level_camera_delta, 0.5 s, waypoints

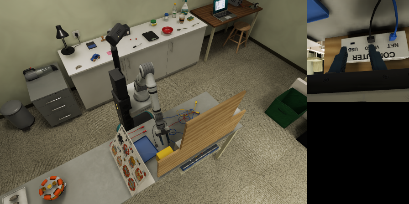R 89 1371 672, 27 66 -70, 93 1 37, 41. Base. Camera 1481, 0 78 62, 100 1 0

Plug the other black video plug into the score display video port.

R445492522509539502500 B500500500
